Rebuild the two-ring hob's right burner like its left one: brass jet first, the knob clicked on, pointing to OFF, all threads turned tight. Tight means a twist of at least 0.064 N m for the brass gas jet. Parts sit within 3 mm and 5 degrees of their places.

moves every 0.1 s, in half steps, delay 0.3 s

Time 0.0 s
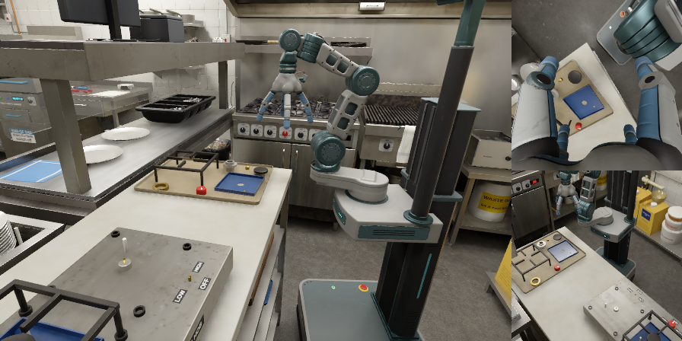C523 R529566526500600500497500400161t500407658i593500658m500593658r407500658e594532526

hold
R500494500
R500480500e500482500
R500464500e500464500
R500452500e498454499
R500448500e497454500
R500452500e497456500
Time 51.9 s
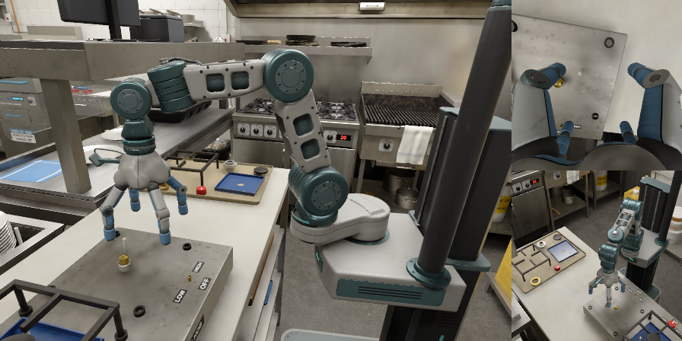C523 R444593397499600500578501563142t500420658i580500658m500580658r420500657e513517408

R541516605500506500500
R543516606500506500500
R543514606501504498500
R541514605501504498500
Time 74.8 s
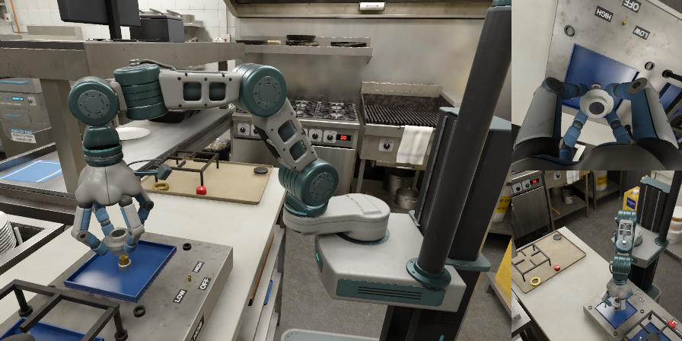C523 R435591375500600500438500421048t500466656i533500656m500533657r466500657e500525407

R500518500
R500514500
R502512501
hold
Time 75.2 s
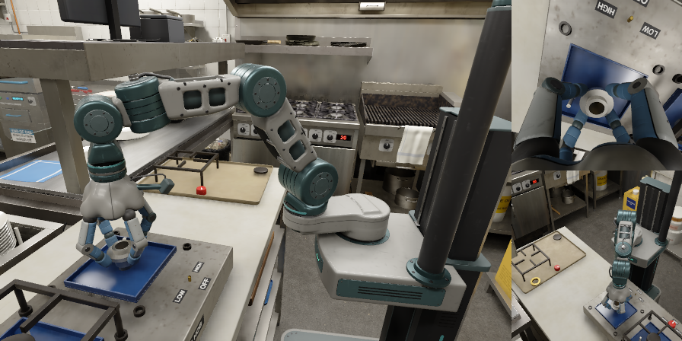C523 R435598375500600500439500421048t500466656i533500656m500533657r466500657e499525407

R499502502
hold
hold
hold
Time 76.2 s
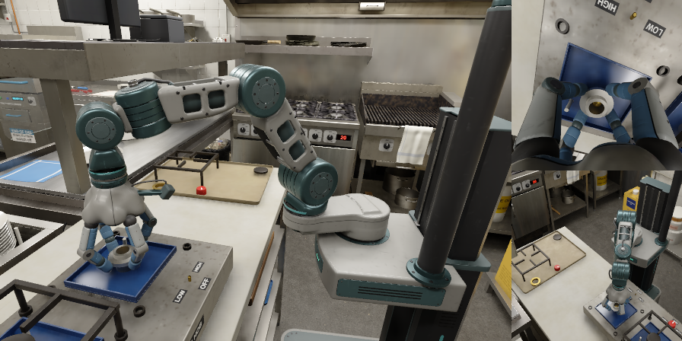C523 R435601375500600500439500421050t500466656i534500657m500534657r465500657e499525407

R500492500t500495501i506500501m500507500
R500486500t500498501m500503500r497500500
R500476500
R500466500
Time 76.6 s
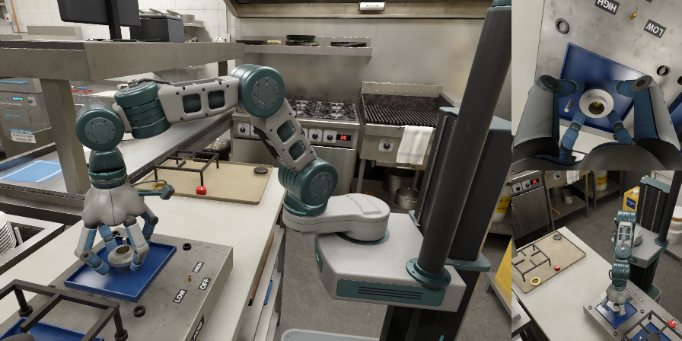C523 R435601375500600500439500421064t500458657i541500657m500542657r459500657e499525407

R500466500
R500470500
R500482500
hold
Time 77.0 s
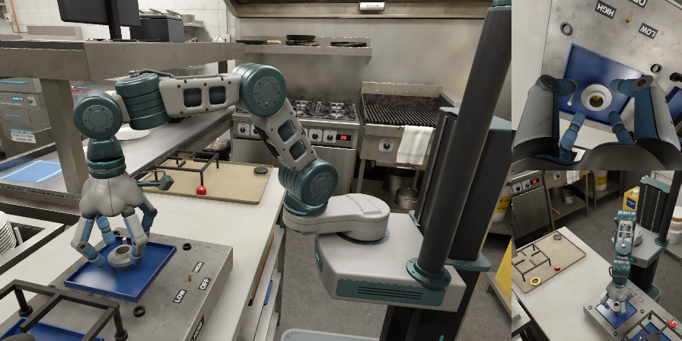C523 R435595375500600500438500421070t500456657i544500658m500545657r456500657e500525407

hold
hold
Rt500497501i505500501m500502501r496500501
Rt500485504i519500502m500514504r479500503
Rt500468504i548500499m500531504r453500500
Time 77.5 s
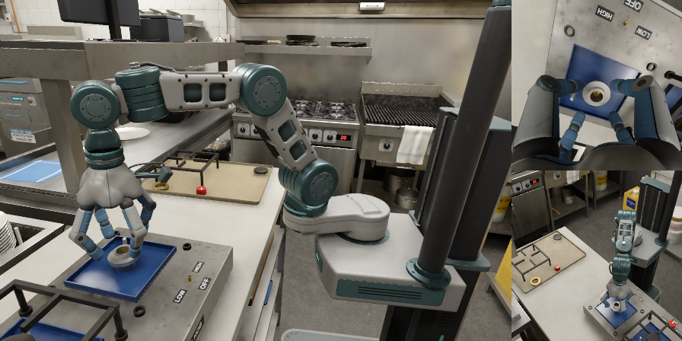C523 R435592375500600500438500421070t500456657i544500658m500545657r456500657e500524407

Rt500458500i563500489m500542500r435500488
Rt500466497i555500485m500537497r439500479
Rt500479495i535500484
Ri518500489m500511497r480500486
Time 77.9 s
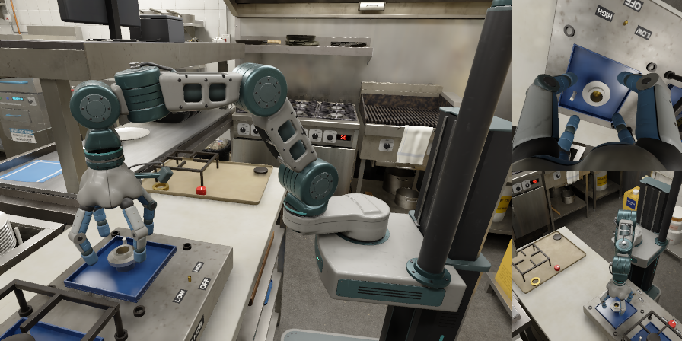C523 R435592375500600500439500421095t500442661i561500660m500556661r438500660e500524407

Rt500497499i512500491r492500493
Ri509500493
R500492510500502500500t500512500m500489499
R497478525500506500500m500488500
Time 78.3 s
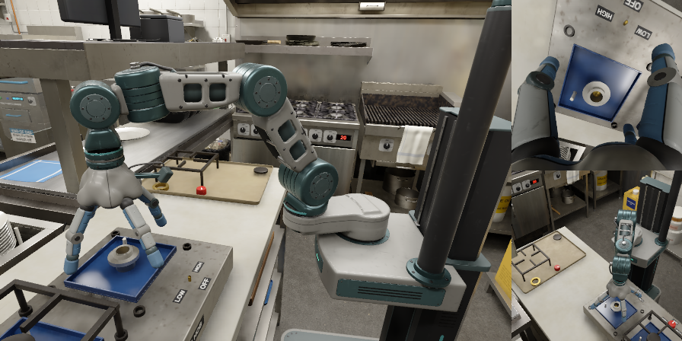C523 R435592375500600500439500421161t500407658i615500645m500592658r380500641e500524407

R494476550500510500500t500511499
R489490575500516500500t500510499m500489499
R485504597500520500500t500512500m500489500
R484510606500524500500t500513500m500489500
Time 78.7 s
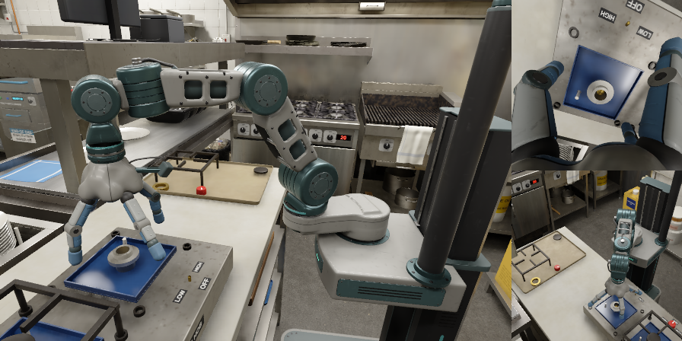C523 R435589379500600500436500423147t500417658i624500639m500583658r376500638e500524408

R485512609500524500500t500513500m500488500
R486514610500524500500t500512500m500489500
R485514612500524500500t500512500m500489500
R485514612500524500500t500512500m500489500
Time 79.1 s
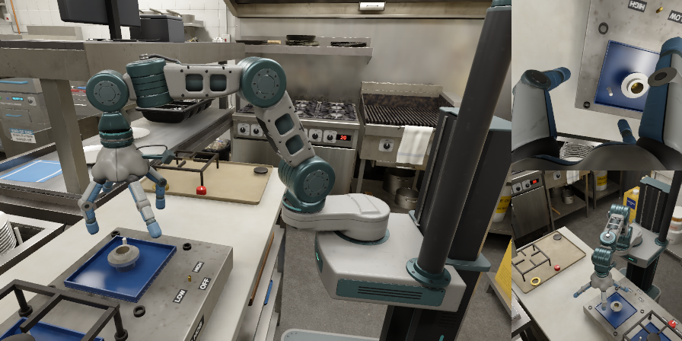C523 R432590396500600500427500432125t500429657i624500638m500573658r376500638e501522418

R483514611500524500500t500512500m500488500
R483514611500524500500t500512500m500488500
R483514611500524500500t500505500m500488500
R486516610500524500500t500504500m500495500
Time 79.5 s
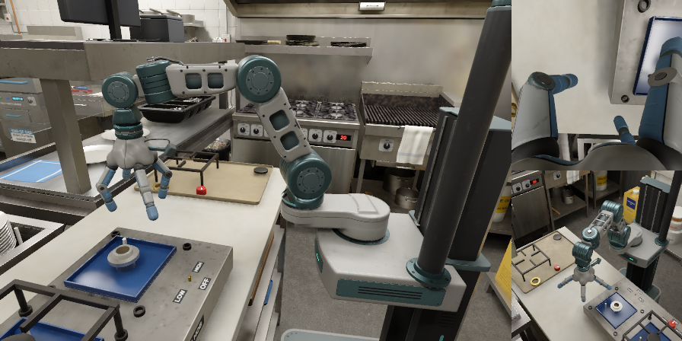C523 R429593422500600500415500447095t500446657i624500638m500559658r376500638e500522428

R486516610502524501500m500495500
R483514611502524501500t500504499m500496499r500500501
R483514611500524500500t500510498i498500502m500485497r502500502
R485514612500524500500t500504500i500500499m500494499r500500501
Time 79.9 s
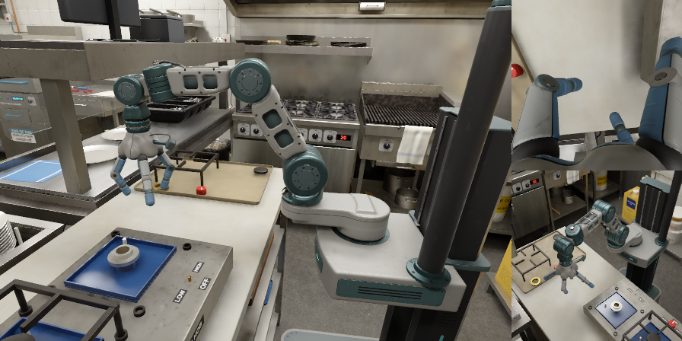C523 R425596445500600499407500463075t500454657i624500638m500548658r376500638e497524439

R485516609502524501500t500498501m500501501
R485516609502524501500m500506501r499500499
R484522606500522500500
R486530603500522500500m500502500
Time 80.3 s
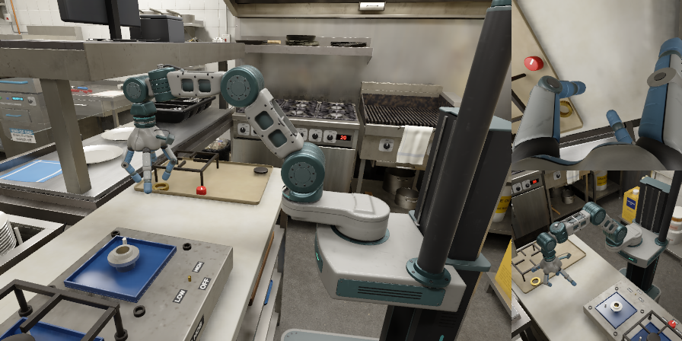C523 R422599469500600500402500480059t500461657i623500639m500539656r377500639e492528450

R487544591502520501500t500499500
R488556577502516501500
R491560555502512501500
R495554531
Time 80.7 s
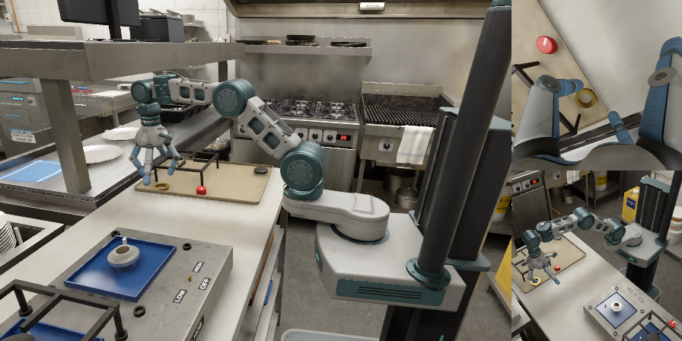C523 R419605491501600500400500496070t500456658i624500638m500544657r376500638e486538462

R498536510
R499516502
R500504500
hold
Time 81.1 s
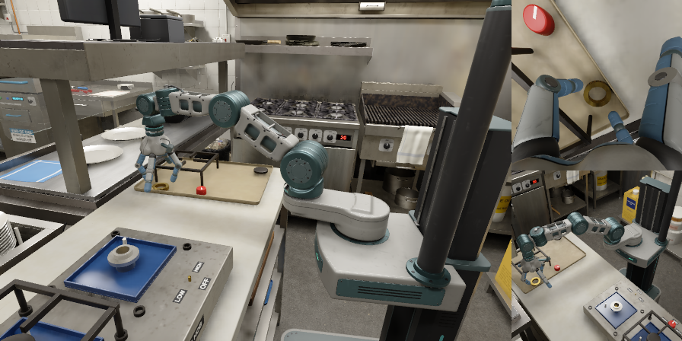C523 R417616500500600500400500503070t500455658i624500638m500544657r376500638e483547470

hold
hold
hold
R498512499
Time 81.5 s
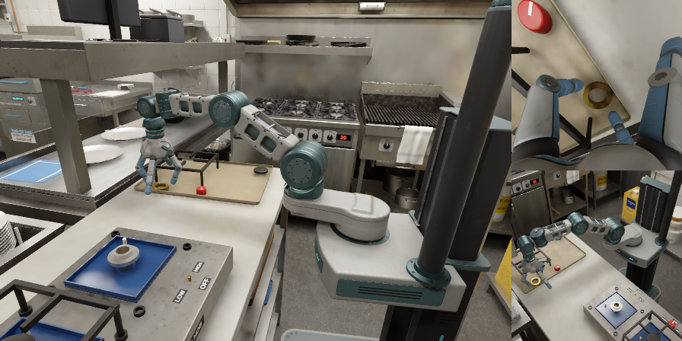C523 R417617501500600500400500503070t500455658i624500638m500544657r376500638e483547470

R497522498
R497526498
R498520499
hold
R500504500
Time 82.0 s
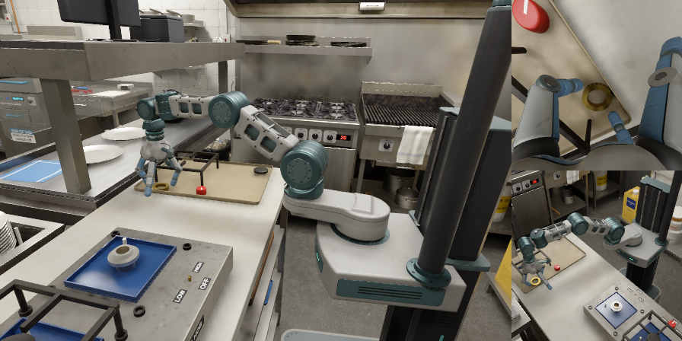C523 R417620500500600500400500503070t500455658i624500638m500544657r376500638e482548470

hold
hold
Rt500512500m500488500
hold
Rt500512500m500488500
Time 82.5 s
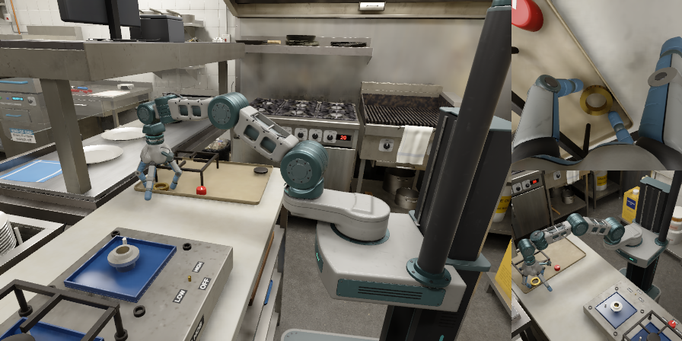C523 R417622500500600500400500503070t500456657i624500638m500544657r376500638e482548470

R500502500t500502499m500497499
Rt500505498i498500502m500492497r502500502
Rt500509496i494500505m500485494r506500505
R500490500t500511495i493500506m500482493r507500506
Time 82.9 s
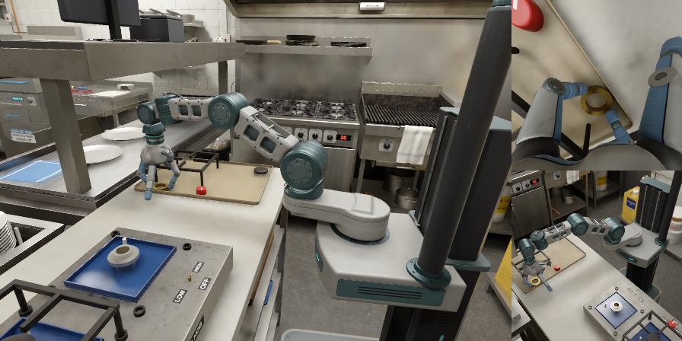C523 R417622500500600500400500503052t500465658i624500638m500536658r376500638e482548470

R501466498t500512496i493500506m500482494r507500506
R501438491i493500505r507500505
R502414480i493500505r507500505
R505406462i493500505r507500505
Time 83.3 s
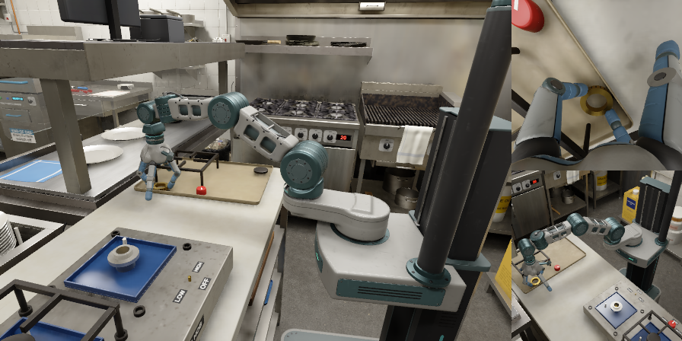C523 R417621500500600500400500503049t500466656i619500643m500535657r381500643e482548470

R507410444500498500500i493500505m500482493r507500505
R511426425i493500505r507500505
R514446410498496499500i494500504r507500504
R515464398
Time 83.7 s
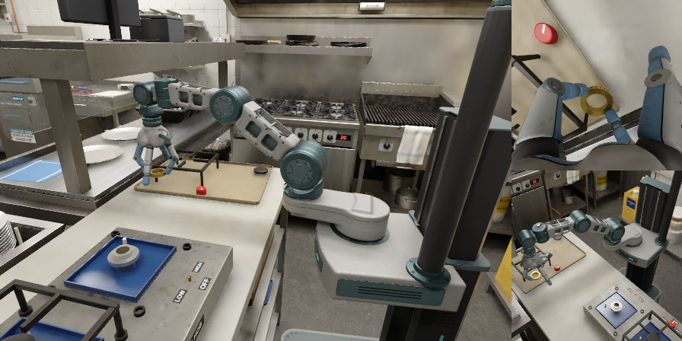C523 R417606496500600500400500503049t500467656i612500648m500535657r388500648e484543467

R515480395498496499500i500500499r502500501
R516488394500496500500i501500499r503500502
R515492391500496500500i499500500r504500502
R515492391500496500500i495500502r503500501
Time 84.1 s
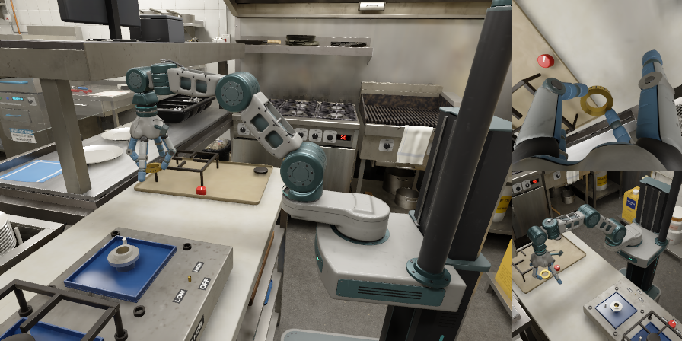C523 R420593475500600500400500501049t500467657i605500653m500535657r396500653e489533456

R517492392498496499500
R516492394498496499500i495500503r502500500
R516492394501496498500i496500502r503500501
R515492391501496498500
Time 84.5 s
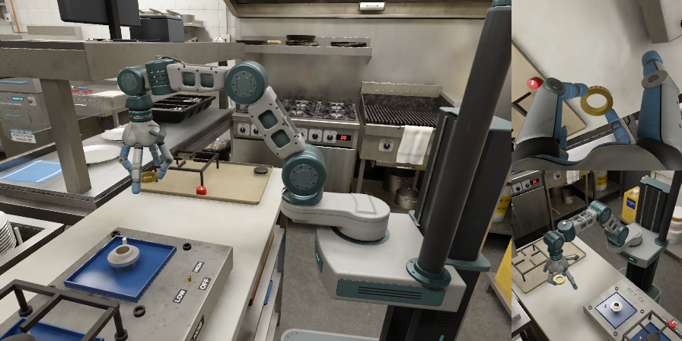C523 R424592453499600500400499498049t500467657i602500653m500535657r400500655e495525443

R515492391498496499500
R516492394498496499500
R516492394500496500500
R515492391500496500500
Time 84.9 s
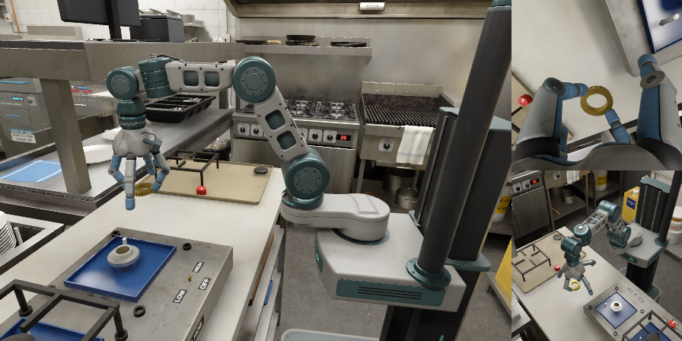C523 R427591430500600501400500495049t500467657i598500656m500535657r402500655e499522432

R515492391500494500500
R515492395
R515492395498496499500
R515494398497496500500
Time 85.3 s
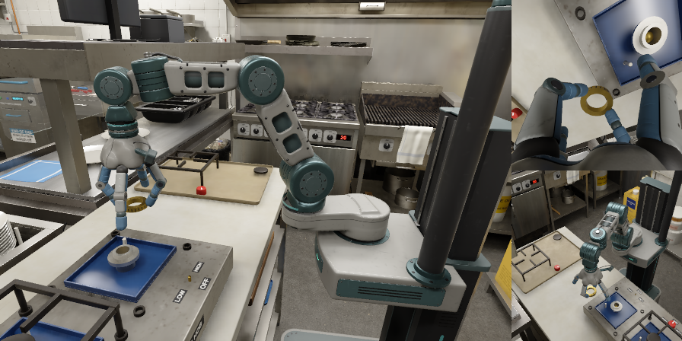C523 R430589407500600500400500492049t500467657i597500656m500535657r402500655e501521422

R514498407500496500500
R511502425500496500500
R507512444
R505514469
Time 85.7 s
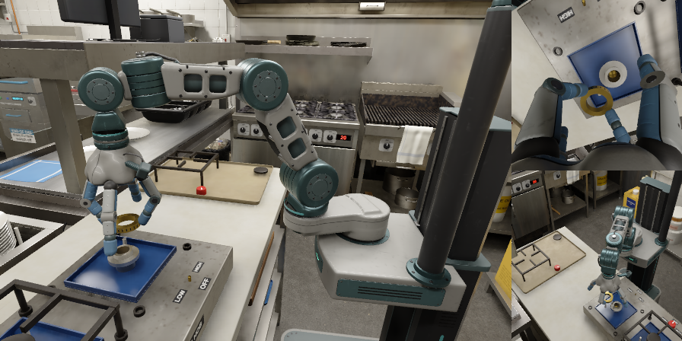C523 R433588388500600500401500490049t500467657i597500656m500535657r402500655e501522412

hold
R501500498
hold
hold
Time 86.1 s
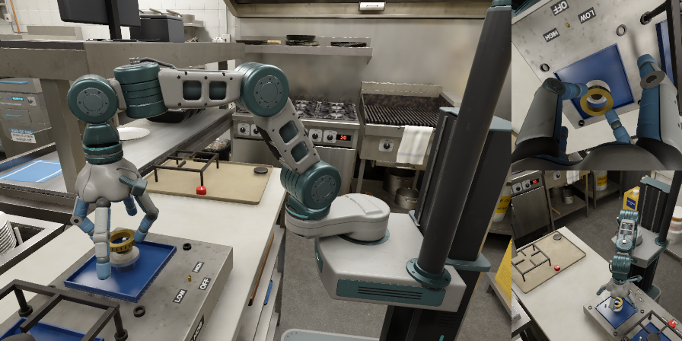C523 R435590375500600500401500488049t500467657i597500656m500535657r402500655e501524405

hold
hold
R500500500
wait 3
R502512501
R502524501
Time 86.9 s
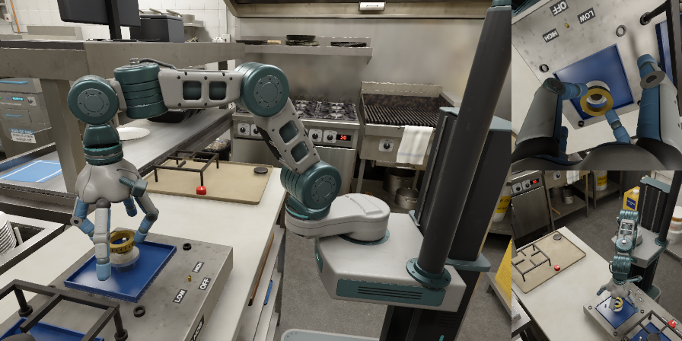C523 R435590375500600500401500488049t500467657i597500656m500535657r402500655e501524405

R500522500
R500510500
R502502501t500510497m500481492
R503500502
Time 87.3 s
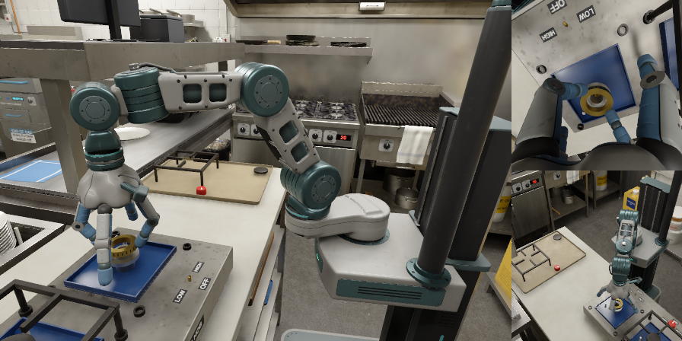C523 R435593375500600500401500488049t500467657i597500656m500535657r402500655e501524405

hold
R499500502
R496500502
R496500499
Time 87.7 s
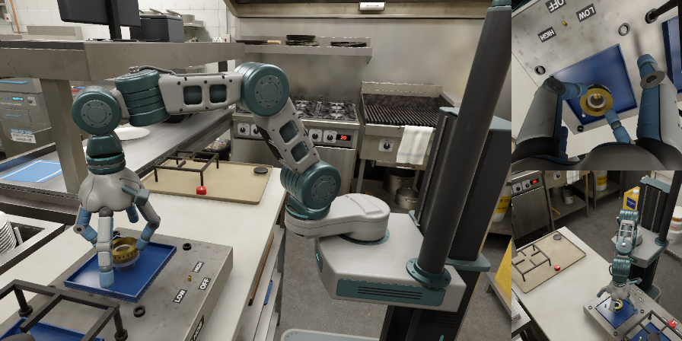C523 R436594375500600500401500488049t500466657i597500656m500534657r402500655e501524405

R500500497
R502502497
R503502500
R502504501
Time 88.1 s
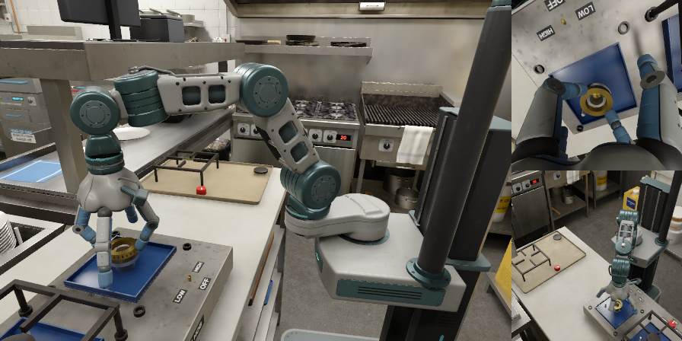C523 R435594375500600500401500488049t500466657i597500656m500534656r402500655e500524405

R500508503
R500510503
R500506500
R500502500
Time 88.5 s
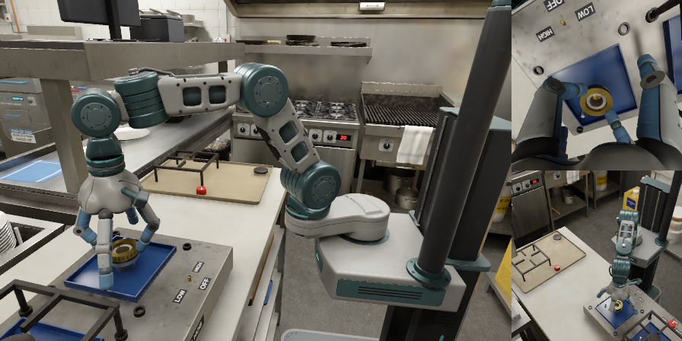C523 R435595375500600500401500488049t500466657i597500656m500534656r402500655e501524405

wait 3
Rt500506498m500491497
Rt500499500m500499500
Rt500498500m500502500
R500502500t500496500m500504500
Rt500491500i508500496m500509500r492500496
R500498500t500491500i517500490m500510500r486500492
